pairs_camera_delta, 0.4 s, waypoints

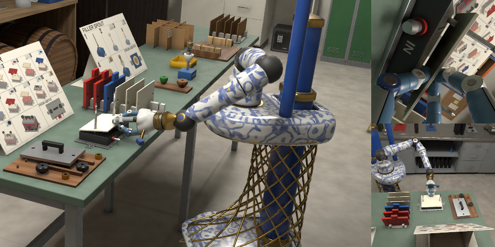R -239 -5 1869, -94 2 35, -13 -94 -31, 0, tips 0 -10 147, 5 4 146, -5 4 146. Base. Camera 1635, 8 -92 -38

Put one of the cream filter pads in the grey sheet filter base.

position x=+1 y=+0 z=-1 rotation rx=+0.0 ry=+0.0 rz=-0.1 thumb thumb_x=+0 thumb_y=+4 thumb_z=-2 index index_x=-5 index_y=-3 index_z=-3 middle middle_x=+5 middle_y=-3 middle_z=-3 | base forward=+0 left=+0 turn_left=+0.0
